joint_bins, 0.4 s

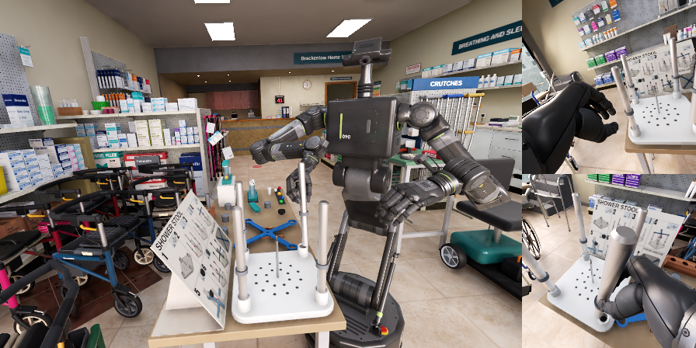R joints 60 31 -80 126 17 -98 131, 433 -45 245, 32 43 -85, 80 -60 0, 17, tips 15 28 125, 24 61 125, 7 60 125, -10 43 56, -22 41 51. L joints 8 40 1 114 72 -54 -6, 467 226 270, 26 -51 -82, -83 32 -46, 11, tips 15 -34 125, 21 -60 125, 4 -60 125, -12 -61 122, -28 -63 110. Torso joints 363. Base. Camera 1100 361 552, -72 -64 -26, -66 75 -4

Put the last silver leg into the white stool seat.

131 122 127 123 135 119 121 6 128 128 128 128 128 128 128 128 128 128 128 128 128 128 128 128 128 128 128 128 128 128 31 128 128 128 128 128 128 128 128 128 128 128 128 128 128 128 128 128 128 128
